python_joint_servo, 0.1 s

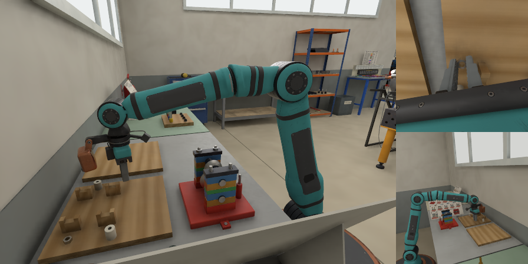R joints 8 11 92 0 77 -22, 763 -102 905, 0 0 -100, -24 97 0, 16. Base. Camera 667 551 1282, -23 -91 -34, -97 25 -1
arm.servo_j([0.145, 0.197, 1.604, 0.002, 1.337, -0.390])
arm.gripper.move(0.016)
base.move(0.000, 0.000, 0.000)

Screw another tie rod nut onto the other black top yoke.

arm.servo_j([0.115, 0.121, 1.636, 0.002, 1.382, -0.701])
arm.gripper.move(0.000)
